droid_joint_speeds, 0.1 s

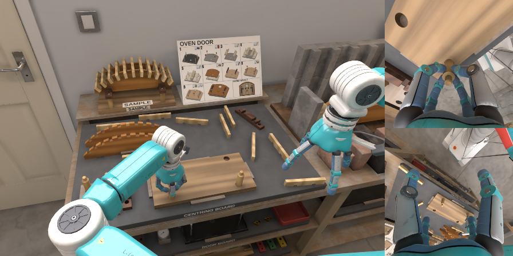R joints 117 28 -68 90 116 -97 0, 352 21 1112, 0 0 -100, 0 100 0, 126, tips 0 -73 123, 72 0 123, 0 72 123, -72 0 123. L joints 58 70 -52 99 -96 90 -41, 478 366 877, 3 0 -100, 15 -99 1, 15, tips 0 15 122, 16 0 122, 0 -13 122, -13 0 122. Torso joints 391. Base. Camera -22 353 1551, 76 -8 -64, -8 -100 3

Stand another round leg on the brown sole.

[0.00, -0.01, -0.01, -0.03, 0.00, -0.01, -0.02, 0.00, 0.000, 0.000, 0.000, 0.000, 0.000, 0.000, 0.000, 0.000, 0.000, 0.000, 0.000, 0.000, -0.06, -0.01, -0.02, -0.01, -0.04, -0.06, -0.02, 1.00, 0.000, -0.011, -0.011, -0.010, 0.000, -0.020, -0.010, 0.011, -0.021, 0.011, 0.000, -0.021, 0.000, 0.000, 0.000, 0.00]
